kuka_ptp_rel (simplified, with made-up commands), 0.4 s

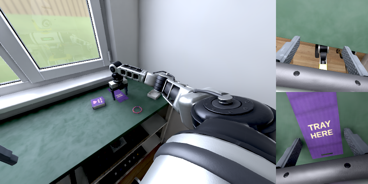R joints 64 44 -56 67 67 -96 25, 538 -360 12, 0 0 -100, -16 -99 0, 88. L joints 95 40 -89 105 96 -93 55, 428 147 119, 0 0 -100, -18 -98 0, 88. Torso joints 270. Base. Camera 99 -65 419, 54 -60 -59, -74 -67 0

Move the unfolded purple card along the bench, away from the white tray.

R: PTP_REL {A1 -0.24, A2 -0.32, A3 -0.07, A4 -0.56, A5 -0.20, A6 0.46, A7 -0.25}
R: GRIP(88.0)
L: PTP_REL {A1 -0.02, A2 -0.17, A3 -0.02, A4 -0.28, A5 0.02, A6 -0.05, A7 -0.11}
